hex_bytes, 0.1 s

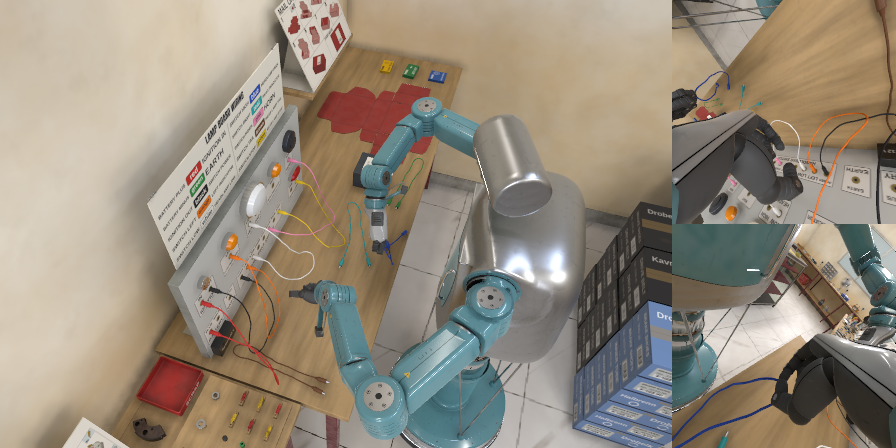R 130 1156 871, 1 100 1, -3 1 -100, 0, tips 18 39 107, 19 51 108, 7 45 63. L -102 1121 699, -85 38 36, -52 -64 -56, 13, tips 18 -27 107, 18 -67 108, 6 -43 74. Base. Camera 1329, 0 77 64, 100 0 0

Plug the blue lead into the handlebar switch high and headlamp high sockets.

7DE8A18BB7F580972DFFF800800800800800800800800800800800800800800800DB9800800800800800800800800800800800800
